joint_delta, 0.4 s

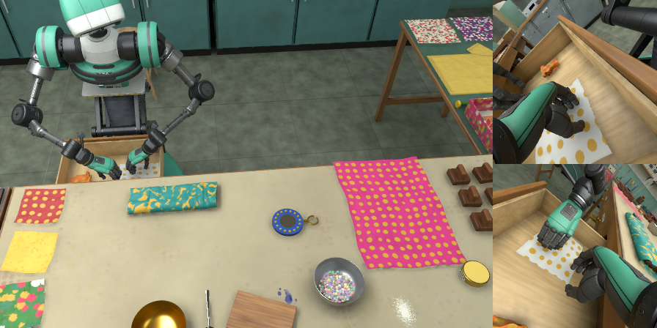R joints 52 26 -53 90 75 -72 -45, 474 -2 790, -1 0 -100, 0 100 0, 33, tips 15 23 124, 21 71 125, 4 71 125, -13 72 121, -28 74 109. L joints 19 43 -36 110 71 -69 -56, 368 107 716, 0 0 -100, 1 100 0, 33, tips 15 -23 125, 22 -71 125, 4 -71 126, -13 -71 121, -27 -73 109. Torso joints 225. Base. Camera 1759 421 2270, -66 8 -75, 10 99 1

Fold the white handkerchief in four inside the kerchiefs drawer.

R510416466434454531518499t500500500i500500500m500500500r500500500l500500500 L500499499494502499497502t501502500i500500500m500499500r500500500l500500500 B500500500
